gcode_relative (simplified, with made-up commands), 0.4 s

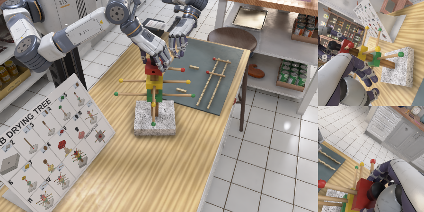R 669 -38 298, -5 12 -99, 92 39 0, 55, tips 11 11 124, 21 78 125, 5 82 126, -12 86 121, -27 88 110. L 638 137 229, 36 -21 -91, 13 98 -17, 9, tips 15 -36 123, 24 -60 125, 6 -60 125, -10 -40 65, -21 -39 59. Base. Camera 1229 -622 882, -48 52 -70, 73 68 1

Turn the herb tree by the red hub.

T1 G91 G1 X2.2 Y-1.6 Z-0.1 A0.1 B0.0 C-24.6 S39.2
T1 M100 (thumb) 1.4 0.0 -0.2
T2 G91 G1 X17.1 Y75.3 Z-50.7 A3.2 B1.1 C9.0 S14.8
